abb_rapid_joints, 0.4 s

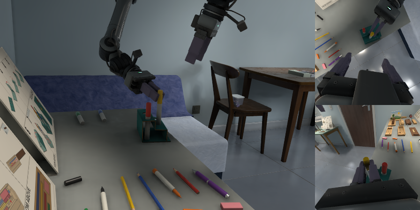R joints -15 47 -51 88 -49 22 154, 29 -119 140, -27 89 -37, 96 30 0, 15. L joints -60 12 -70 125 66 -32 -63, -36 -23 278, 21 -23 -95, -75 -66 0, 94. Torso joints 661. Base. Camera 483 683 362, -48 -84 -26, -88 48 6
T_ROB_R: MoveAbsJ [-15.1,46.7,-51.3,88.0,-49.5,21.8,154.0], vmax, fine, tool0;
T_ROB_R: g_MoveTo 15.2;
T_ROB_L: MoveAbsJ [-60.1,12.3,-70.0,124.7,65.6,-32.0,-63.0], vmax, fine, tool0;
T_ROB_L: g_MoveTo 93.7;
Set_torso [660.7];
Set_base [0.0,0.0,0.0];

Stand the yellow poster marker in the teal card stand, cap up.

T_ROB_R: MoveAbsJ [-14.8,46.3,-51.6,87.1,-49.6,21.9,153.6], vmax, fine, tool0;
T_ROB_R: g_MoveTo 11.8;
T_ROB_L: MoveAbsJ [-60.1,12.3,-70.0,124.8,65.6,-32.0,-63.0], vmax, fine, tool0;
Set_base [0.0,-0.1,0.0];
